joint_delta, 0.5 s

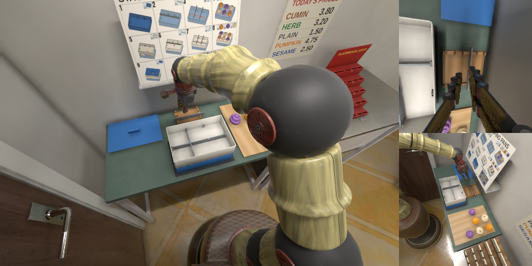R joints -24 4 27 90 -4 41 95, 612 247 172, 30 8 -95, 88 35 31, 15. Torso joints 58. Base. Camera 47 192 769, 57 -2 -82, -3 -100 0

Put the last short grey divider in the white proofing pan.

R506581535461489404575500 B500500500
